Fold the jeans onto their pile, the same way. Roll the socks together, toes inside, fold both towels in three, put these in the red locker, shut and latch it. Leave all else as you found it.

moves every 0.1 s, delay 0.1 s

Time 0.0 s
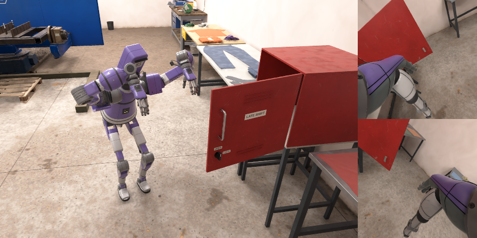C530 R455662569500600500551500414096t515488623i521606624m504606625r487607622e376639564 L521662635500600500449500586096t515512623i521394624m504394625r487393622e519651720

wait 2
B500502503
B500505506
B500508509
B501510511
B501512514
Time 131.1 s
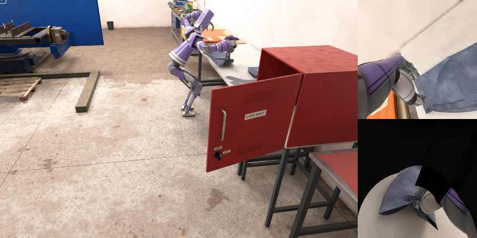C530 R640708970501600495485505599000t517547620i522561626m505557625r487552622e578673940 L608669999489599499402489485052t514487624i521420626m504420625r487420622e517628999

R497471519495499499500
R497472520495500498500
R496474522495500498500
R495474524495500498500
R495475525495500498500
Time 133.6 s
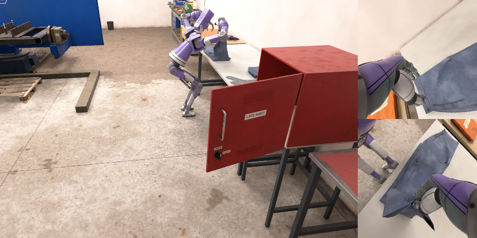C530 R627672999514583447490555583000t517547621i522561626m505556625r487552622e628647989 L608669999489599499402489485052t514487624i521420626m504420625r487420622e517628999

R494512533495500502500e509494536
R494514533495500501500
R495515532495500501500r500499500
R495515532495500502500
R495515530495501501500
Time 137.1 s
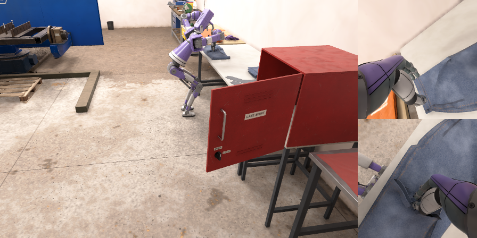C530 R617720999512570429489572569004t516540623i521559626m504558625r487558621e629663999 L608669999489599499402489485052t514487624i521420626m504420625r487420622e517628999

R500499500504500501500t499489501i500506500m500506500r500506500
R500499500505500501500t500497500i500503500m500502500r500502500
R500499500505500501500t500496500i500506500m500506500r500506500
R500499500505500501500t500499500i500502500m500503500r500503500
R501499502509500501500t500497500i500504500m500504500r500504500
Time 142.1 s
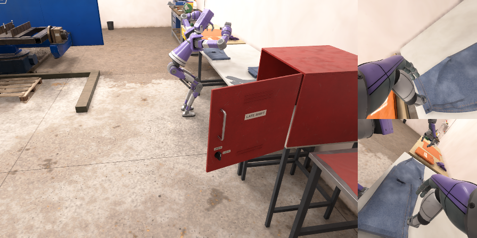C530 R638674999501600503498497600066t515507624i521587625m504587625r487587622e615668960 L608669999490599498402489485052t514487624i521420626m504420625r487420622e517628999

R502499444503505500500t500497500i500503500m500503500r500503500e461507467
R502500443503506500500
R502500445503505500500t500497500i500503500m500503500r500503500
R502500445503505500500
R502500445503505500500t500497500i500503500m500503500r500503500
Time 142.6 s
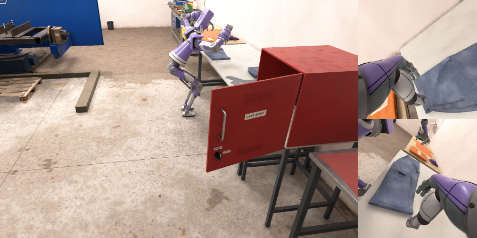C530 R639674999502599510507490599074t515503624i521591625m504591625r487592622e593672945 L608669999490599498402489485052t514487624i521420626m504420625r487420622e517628999

R501499444503506500500t500497500
R501500443503506500500t500497500i500503500m500503500r501503500
R501500446502505500500t500497500
R500500456502504500500m500502500r500502500
R500500469501503500500
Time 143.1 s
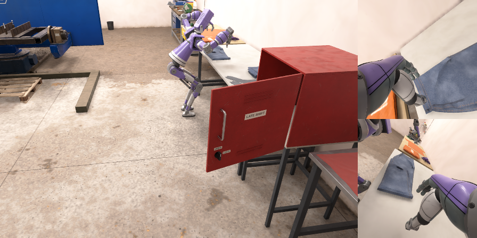C530 R640674984504599516517484597082t515498624i521595625m504595625r488596622e578671940 L608669999490599498402489485052t514487624i521420626m504420625r487420622e517628999

R500500484
hold
hold
hold
R500500500
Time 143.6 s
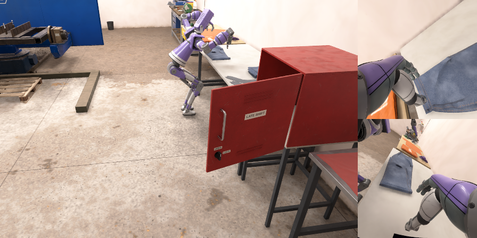C530 R640674978504599516519483597083t515497624i521595625m504596625r487596622e577671939 L608669999489599499402489485052t514487624i521420626m504420625r487420622e517628999

B501501500
B509505500
B522511500
R503501502500500501500 B534518499
B539521499
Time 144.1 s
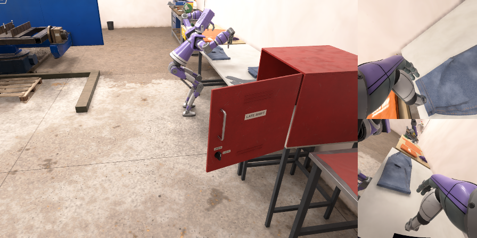C530 R646674983504599516519483597083t515497624i521595625m504596625r487596622e584671945 L615669999490599499402490485052t514487624i521420626m504420625r487420622e524628999

B535519500
B525513500
hold
hold
hold
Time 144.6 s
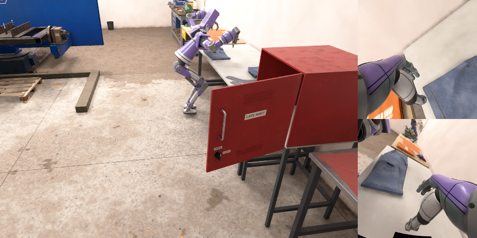C530 R657674991503599516519483597083t515497624i521595625m504596625r487596622e594671952 L625669999489599498402489485052t514487624i521420626m504420625r487420622e534628999

hold
hold
hold
hold
hold
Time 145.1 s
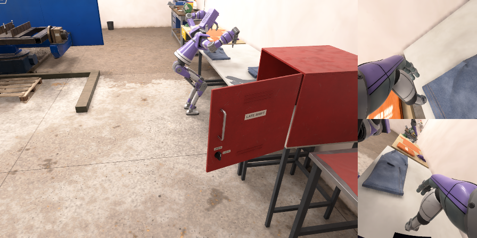C530 R656674991504599516519483597083t515497624i521595625m504596625r487596622e594671952 L625669999489599499402489485052t514487624i521420626m504420625r487420622e534628999

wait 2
L498502502500501500500
L494506506500505501500
L490511512499509502500
L486517515499513503500
L484524517498518503500
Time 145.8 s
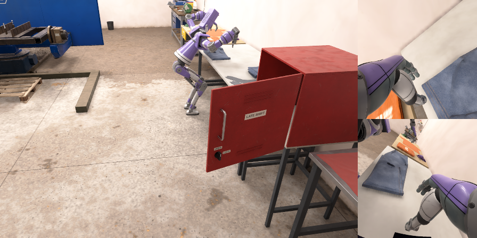C530 R656674991504599516519483597083t515497624i521595625m504596625r487596622e594671952 L621674999487599499401487497052t514487624i521420626m504420625r487420622e533634999

L484530517498523503500
L486535515497528503500e505539522
L489538511497532502500e509542522
L495540506497536500500e516541521
L500541501496540498500e521540519
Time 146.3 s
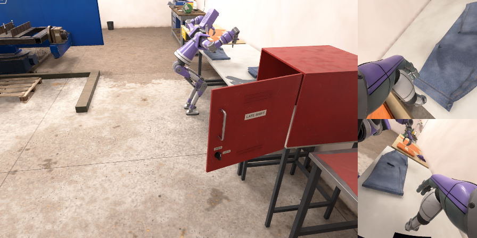C530 R656674991504599516519483597083t515497624i521595625m504596625r487596622e594671952 L614693999485599502414486549052t514487624i521420626m504420625r487420622e536655999

L505537497496540497500e525536516
L509532493497539495500e527531513
L511526491497536494500e527525510
L512520491497532495500e527521508
L511516491497527495500e524515505
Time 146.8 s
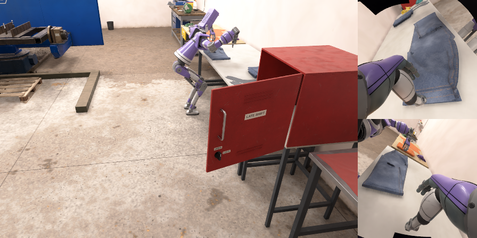C530 R656674991504599516519483597083t515497624i521595625m504596625r487596622e594671952 L619709999495600502464496593052t514487624i521420626m504420625r487420622e549670999

L510511493498520496500e519510503
L506506495498513497500
L503502498499506499500
L500501499500502500500
L500500500
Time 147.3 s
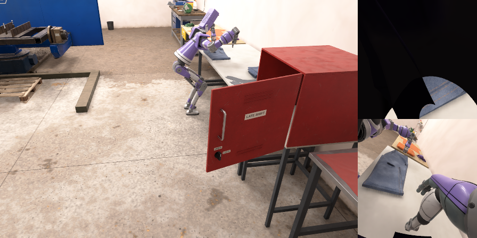C530 R656674991504599516519483597083t515497624i521595625m504596625r487596622e594671952 L622712999500600500485500599052t514487624i521420626m504420625r487420622e555673999

L500500500
hold
L500506500t501501500i500499500m500499500r500499500
L500514500t501500500i500500499
L500520500t500502500i500498500m500498500r500498500
L500522500t500501500i500499500m500499500r500499500
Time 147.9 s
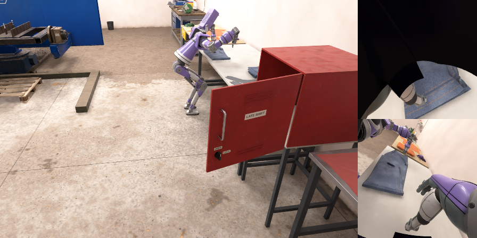C530 R656674991504599516519483597083t515497624i521595625m504596625r487596622e594671952 L622716999500600500484500599053t515487624i521419625m504419625r487419622e555673999

L500521500501500499500t500502500i500498500m500498500r500498500
L500521500t500502500
L500516500
Li500499500
L500501500
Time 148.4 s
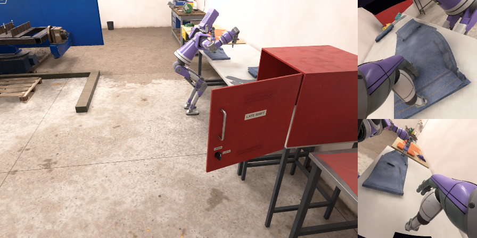C530 R656674991504599516519483597083t515497624i521595625m504596625r487596622e594671952 L622726999500600501484499599058t515490624i521417625m504417625r487417622e554674999

hold
hold
L500501500
L500503500
L500505500
L500505500
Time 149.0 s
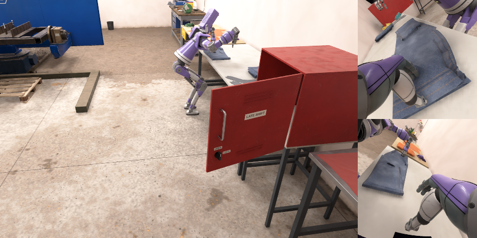C530 R656674991504599516519483597083t515497624i521595625m504596625r487596622e594671952 L622727999500600501485499599058t515490624i521417625m504417625r487417622e554674999

L500505500
L500505500
L500505500
hold
L500505501
hold
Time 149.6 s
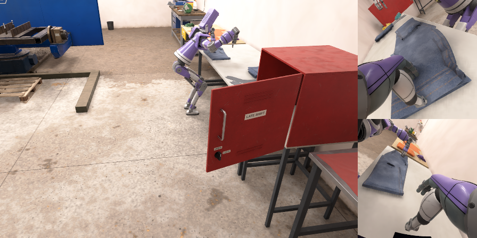C530 R656674991504599516519483597083t515497624i521595625m504596625r487596622e594671952 L622728999501600500484500599058t515490624i521417625m504417625r487417622e554674999

Lm501499501
Li500499501
Lm501498501
hold
L500505500m500498501
L500505500500500501500
L500505501499500500500
L500505501498500500500i500498500
hold
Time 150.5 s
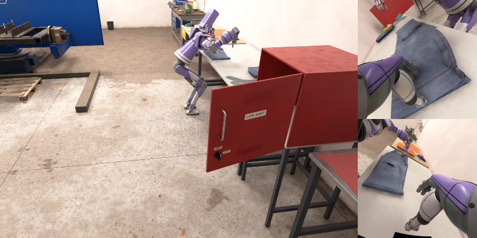C530 R656674991504599516519483597083t515497624i521595625m504596625r487596622e594671952 L622728999501600498484502599058t515489624i521417626m504417626r487417622e555674999

hold
Lt501500500m500499500r500501500
L500505499t501495500i500502500m500501500r500505500
Lt501486499i500507499m500504499
L500504498t501477497i499512499m500507499r500504500
Lt502476496i499513498m500508499r500504500
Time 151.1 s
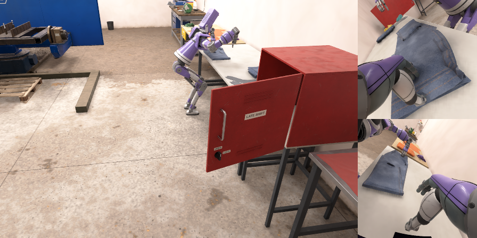C530 R656674991504599516519483597083t515497624i521595625m504596625r487596622e594671952 L622728999501600498484502599043t515479624i521422625m504420625r487421622e555674999

L500504499t502481496i500513498m500509499r500506500
L500504499t501493499i500509499m500507500r500507500
L500504499t500500501i500506499r500504500
L500505500t499507502i500502500m500502500r500501500
Lt499513503i500498501m500499501r500498500
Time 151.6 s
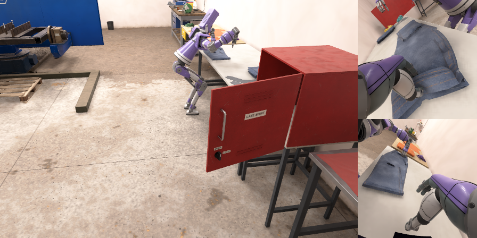C530 R656674991504599516519483597083t515497624i521595625m504596625r487596622e594671952 L622728999501600497484503599025t516468622i521429624m504427624r487428622e554674999

L500505500t499511502i500499501m500500501r500499500
Lt499511502i501499501
L500505499t499507502m500500501r500501500
L500505499t500502500r500504500
L500505499t500493499i500503500m500501500r500505500
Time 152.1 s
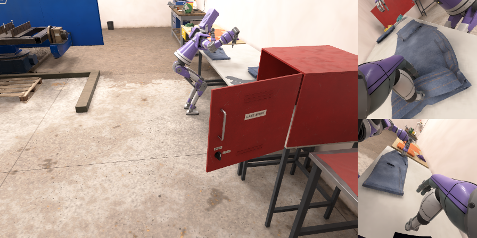C530 R656674991504599516519483597083t515497624i521595625m504596625r487596622e594671952 L622728999501600498484502599033t515476624i521429625m504428625r487428622e554674999

Lt501485496i500508498m500504499r500505500
L500505498t502478494i499512497m500506498
Lt502481495
L500504499i500510498m500504499r500502500
Lt501490497i500509498m500504500r500502500
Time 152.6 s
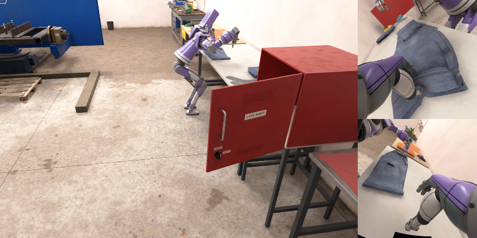C530 R656674991504599516519483597083t515497624i521595625m504596625r487596622e594671952 L623728999501600498484503599013t516461621i521435624m504432623r487434622e554674999

L501505500t501490496i500510498m500505500r500503500
L500505499t501489496i500510498m500505500
L500505499t501488496r500503500
L500505500i500509498m500504500
L500505500t501486495i500510497m500505499r500502500
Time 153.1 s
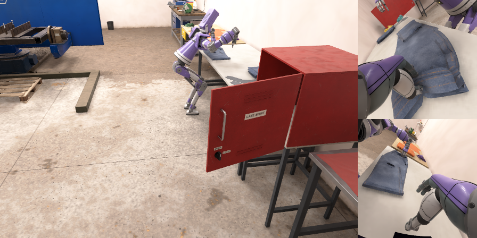C530 R656674991504599516519483597083t515497624i521595625m504596625r487596622e594671952 L623728999501600497484503599010t516462622i521438624m504435624r487437622e554674999

L500505499r500502500
L500505499r500502500
L500505499t501485494
L500505499
L500505499
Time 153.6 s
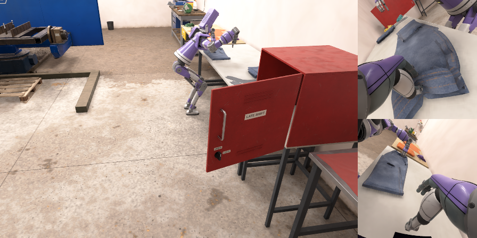C530 R656674991504599516519483597083t515497624i521595625m504596625r487596622e594671952 L623728999501600498484502599009t516462622i521439624m504437623r487439622e554673999

L501504498i499509498r500501500
L501505498m500503500
L501505498
L500505498t501484494i500509497m500504499r500501500
Lt501483494
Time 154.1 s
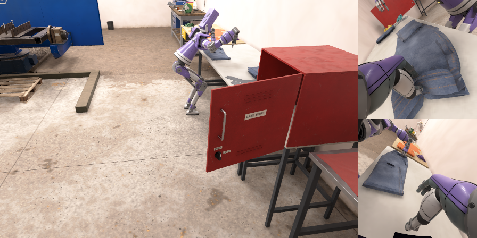C530 R656674991504599516519483597083t515497624i521595625m504596625r487596622e594671952 L623728999501600498484502599008t516462622i521440624m504438623r487440622e554673999

Li500509497r500501500
hold
Lr500501500
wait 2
L500501499
L501497498501500501500
L501493497i499510497m501504499
L500489497t501483493
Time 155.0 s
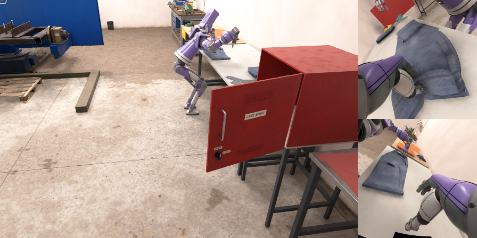C530 R656674991504599516519483597083t515497624i521595625m504596625r487596622e594671952 L623727999500600499484501599008t516462623i521440624m504439624r487441622e553673999

L500487497r500501500
L501486497501500501500m500504499
L501486497r500501500
L501486497
L500489497t502483493i500511496
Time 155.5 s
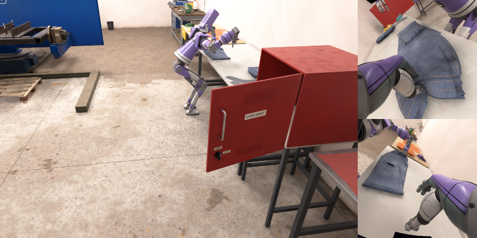C530 R656674991504599516519483597083t515497624i521595625m504596625r487596622e594671952 L623720999499600500484500599007t516461623i520439625m504439624r487442622e553673999

L500493498
L500496499r500501500
hold
hold
hold
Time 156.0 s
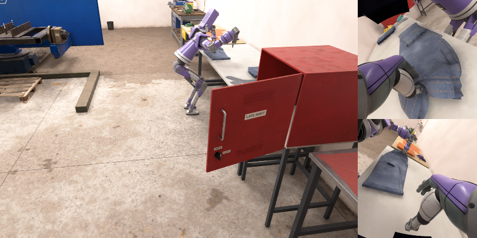C530 R656674991504599516519483597083t515497624i521595625m504596625r487596622e594671952 L623717999499600500484500599007t516461623i521439625m504439624r487442622e553672999

L501491498502500500500
L501482494503501500500
L502474489505501501500
L502470486505500501500
L502467484506500501500
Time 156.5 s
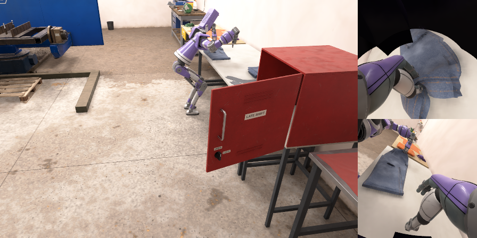C530 R656674991504599516519483597083t515497624i521595625m504596625r487596622e594671952 L624708999499600506485494599007t516461623i521439625m504439624r487442622e555672999

L502468483506500501500
L503471482505500500500
L503472481505500500500
L503473480506500500500
L503473478507500499500i500512496
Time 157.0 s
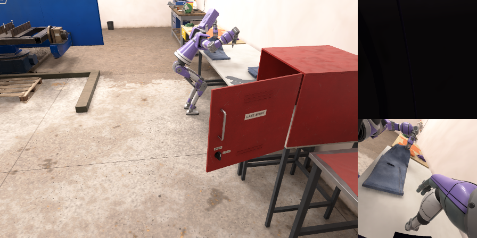C530 R656674991504599516519483597083t515497624i521595625m504596625r487596622e594671952 L625692999499599517485483597007t516461623i521439625m504439624r487442622e563674999

L503474475507500499500
L504475474506499499500e529498498
L504476473506499499500m500505498e531495496
L504478472507500499500e531492495
L504481470507500499500e529487494
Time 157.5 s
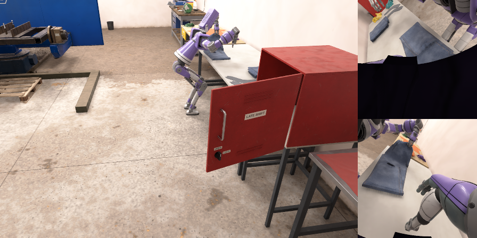C530 R656674991504599516519483597083t515497624i521595625m504596625r487596622e594671952 L627679999501596530484471594007t516461623i521440625m504439624r487442622e578673999

Re500500501 L505483470506500499500t501483493e524482493
L505485470506500500500e522479491
L504487469506500500500e522478490
L505488467506499500500r500501499e521474488
L505488466506499501500e520471486
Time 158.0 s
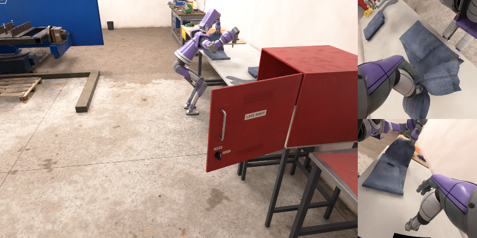C530 R656674991504599516519483597083t515497624i521595625m504596625r487596622e594671952 L630671999501591541483460590006t516461623i521440625m504440624r487442622e591661999

L505488466506500501500
L505489465506500500500
L506491465506499500500
L506493464506499500500
L506495464506500500500
